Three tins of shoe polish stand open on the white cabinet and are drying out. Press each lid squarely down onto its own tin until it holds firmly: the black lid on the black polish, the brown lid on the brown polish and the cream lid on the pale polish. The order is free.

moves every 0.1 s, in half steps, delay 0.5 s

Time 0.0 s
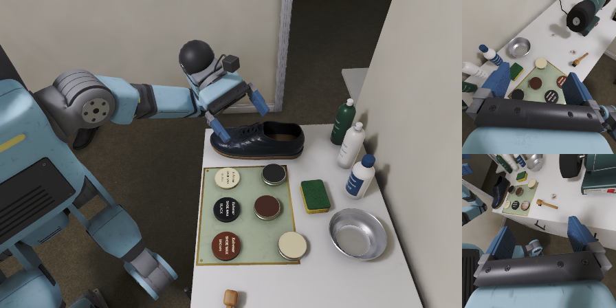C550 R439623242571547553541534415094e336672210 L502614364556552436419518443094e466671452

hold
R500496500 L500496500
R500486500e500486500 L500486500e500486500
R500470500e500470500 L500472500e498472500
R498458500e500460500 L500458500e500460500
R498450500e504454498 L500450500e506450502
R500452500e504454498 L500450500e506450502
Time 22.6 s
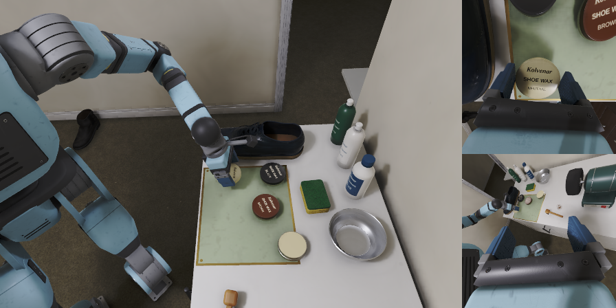C550 R438590242571547553541534415094e336640210 L491680381529595495483500401078e433637473

L563498416500522502500
L563500416500512506500e555538411
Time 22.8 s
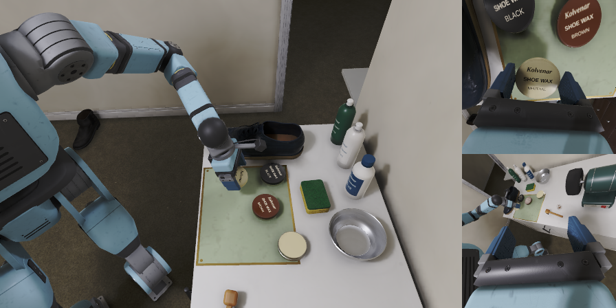C550 R439590242571547553541534415094e336640210 L498678373528596493474501403078e445637468

L563502416500504506500e546544399
L561504416502502508500e544536397
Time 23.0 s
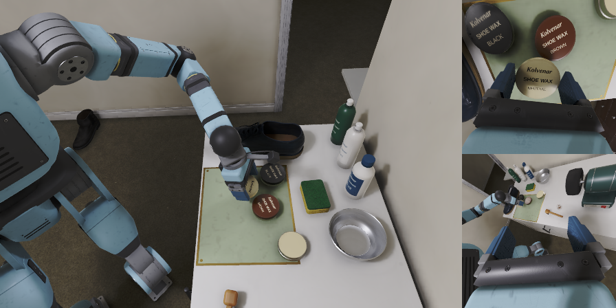C550 R439590242571547553541534415094e336640210 L505678364527596491466501406078e455639461

L559506418504500508500e542528395
L554512427502500506500
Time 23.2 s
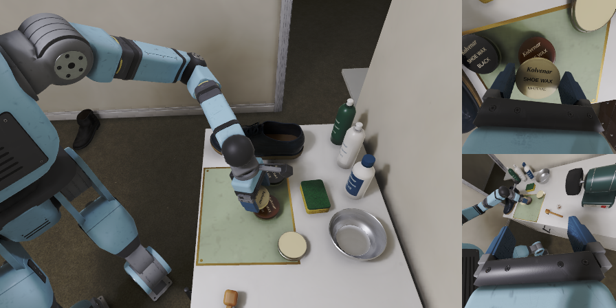C550 R439590242571547553541534415094e336640210 L512678355525596490458501409078e463641452

L544520439502500506500
L526526462
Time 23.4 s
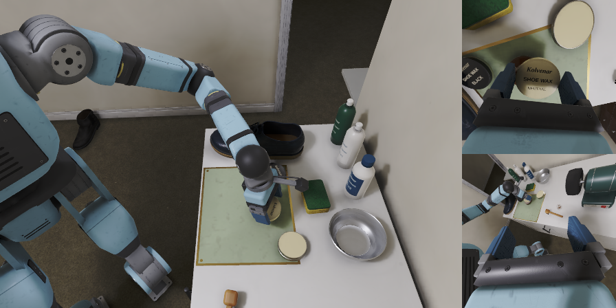C550 R439590242571547553541534415094e336640210 L519678346522597490456501410078e468646441

L509528485500500502500
L502520498
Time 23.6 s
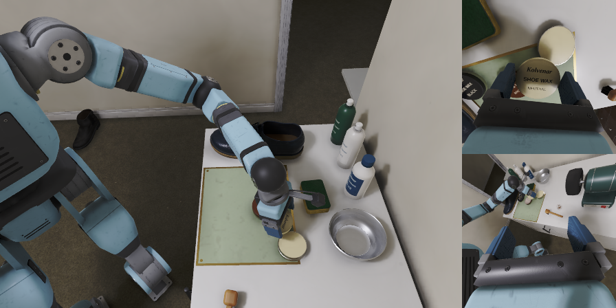C550 R439590242571547553541534415094e336640210 L525678337519598492456501410078e473648430

hold
hold
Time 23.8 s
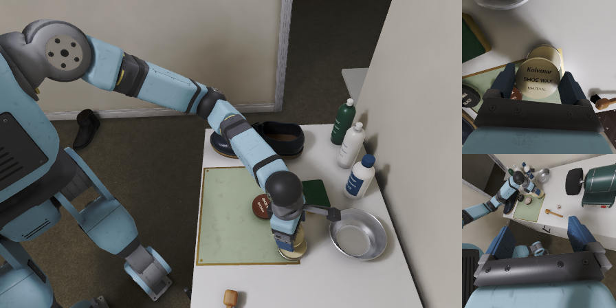C550 R439590242571547553541534415094e336640210 L531680330517598493456501410078e476650421

hold
L500508500
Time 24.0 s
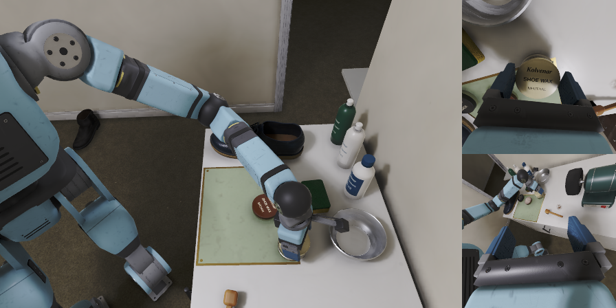C550 R439590242571547553541534415094e336640210 L532683328516598493456501410078e476651418

L498516500
L498514500
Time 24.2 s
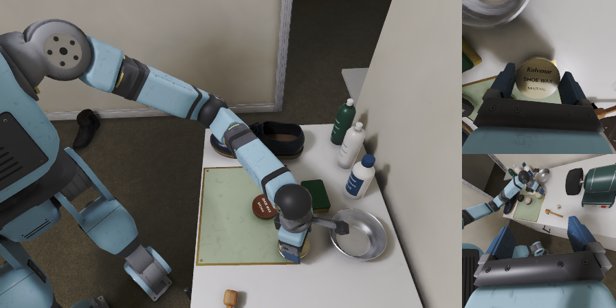C550 R439590242571547553541534415094e336640210 L532684328516598493456500410078e476651418

L496506502
L494502504
L492502504498500496500
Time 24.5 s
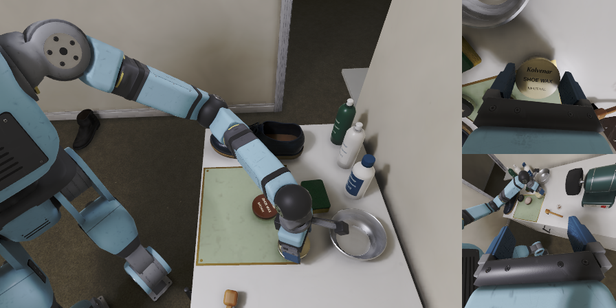C550 R439590242571547553541534415094e336640210 L532685328516598493456501410078e476651418

L494504502495500490500
L496506502493500484500
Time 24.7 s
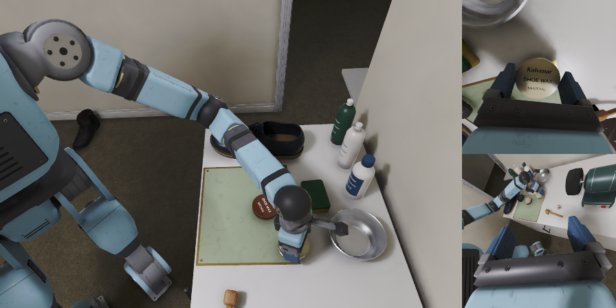C550 R439590242571547553541534415094e336640210 L532687328516598493456500410078e476652418

L498510500493500484500
L498516500493500488500
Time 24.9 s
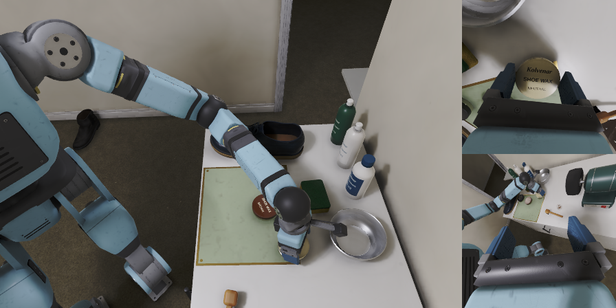C550 R439590242571547553541534415094e336640210 L531687329516598493456500410078e475652419

L500524500
L500536500
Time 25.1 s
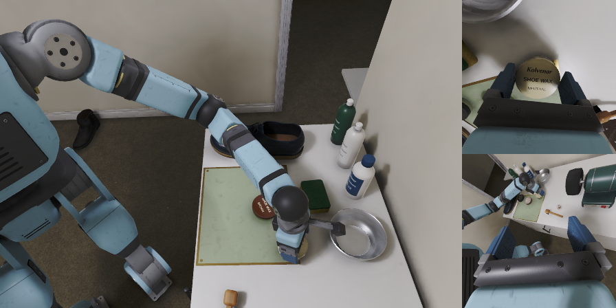C550 R439590242571547553541534415094e336640210 L531687329518598492456500410078e474652421

L500542500
L500544500500500502500
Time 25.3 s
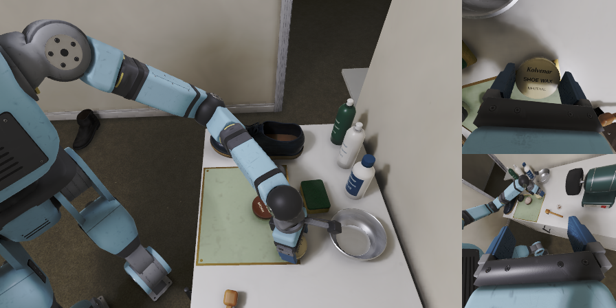C550 R439590242571547553541534415094e336640210 L530688329524596489456501410078e473652423

L500542500
L500526500
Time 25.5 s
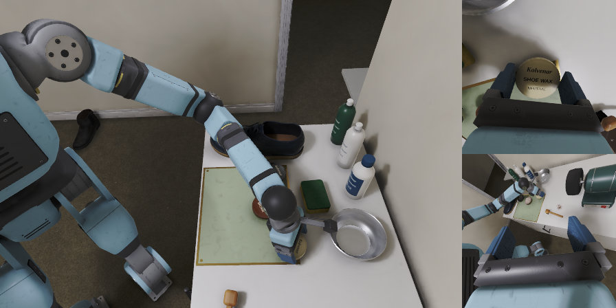C550 R438590242571547553541534415094e336640210 L530689329528595487456500410078e472653424

L500502500e496506496
L500484500
